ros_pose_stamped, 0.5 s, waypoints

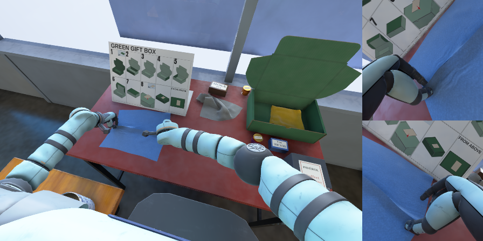R 442 209 823, -1 28 -96, 100 5 1, 30, tips 13 10 104, 13 68 106, 5 36 62. L 423 452 811, -1 -1 -100, -100 -1 1, 0, tips 13 -33 103, 14 -47 104, 6 -38 53. Base. Head 15 52. Camera 83 22 1465, 56 16 -81, 26 -97 -1
right_pose: {position: {x: 0.4419, y: 0.2092, z: 0.8234}, orientation: {x: -0.682, y: -0.718, z: -0.098, w: 0.099}}
right_gripper: {position: 0.0297}
right_thumb: {thumb_x: 0.0128, thumb_y: 0.0101, thumb_z: 0.1043}
right_index: {index_x: 0.0127, index_y: 0.0685, index_z: 0.1056}
right_middle: {middle_x: 0.0054, middle_y: 0.0363, middle_z: 0.0621}
left_pose: {position: {x: 0.4225, y: 0.4524, z: 0.8111}, orientation: {x: 0.710, y: -0.705, z: 0.001, w: 0.006}}
left_gripper: {position: 0.0000}
left_thumb: {thumb_x: 0.0133, thumb_y: -0.0333, thumb_z: 0.1027}
left_index: {index_x: 0.0138, index_y: -0.0466, index_z: 0.1035}
left_middle: {middle_x: 0.0055, middle_y: -0.0378, middle_z: 0.0530}
base: {forward: 0.0000, left: 0.0000, turn_left: 0.000}
head: {pan: 0.262, tilt: 0.909}

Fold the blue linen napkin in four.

right_pose: {position: {x: 0.4420, y: 0.2092, z: 0.8105}, orientation: {x: -0.682, y: -0.718, z: -0.098, w: 0.099}}
right_gripper: {position: 0.0307}
right_thumb: {thumb_x: 0.0128, thumb_y: 0.0102, thumb_z: 0.1044}
right_index: {index_x: 0.0127, index_y: 0.0687, index_z: 0.1056}
right_middle: {middle_x: 0.0054, middle_y: 0.0364, middle_z: 0.0622}
left_pose: {position: {x: 0.4226, y: 0.4528, z: 0.8095}, orientation: {x: 0.710, y: -0.704, z: 0.003, w: 0.005}}
left_thumb: {thumb_x: 0.0132, thumb_y: -0.0355, thumb_z: 0.1021}
left_index: {index_x: 0.0136, index_y: -0.0446, index_z: 0.1029}
left_middle: {middle_x: 0.0055, middle_y: -0.0375, middle_z: 0.0534}
base: {forward: -0.0001, left: 0.0004, turn_left: 0.000}
head: {pan: 0.262, tilt: 0.908}
